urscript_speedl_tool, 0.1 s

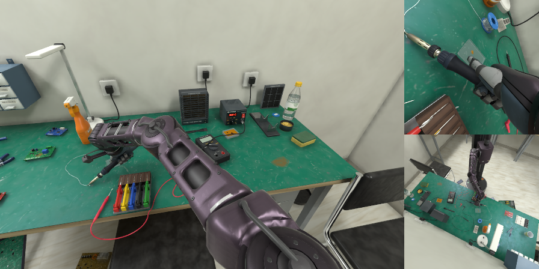R -293 517 491, 34 93 -14, -42 28 86, 0, tips 55 81 66, 18 30 54, 5 30 48, -10 30 42, -24 36 55. Base. Head -54 36. Camera 545, 0 59 81, 100 0 0

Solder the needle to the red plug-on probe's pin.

speedl(in_tool([-0.009, 0.019, -0.005, 0.00, 0.00, 0.00]), a=5)
rq_move(255)
set_thumb([0.000, 0.000, 0.000])
set_index([0.000, 0.000, 0.000])
set_middle([0.000, 0.000, 0.000])
set_ring([0.000, 0.000, 0.000])
set_little([0.000, 0.000, 0.000])
set_base([0.000, 0.000, 0.00])
set_head([0.00, 0.00])
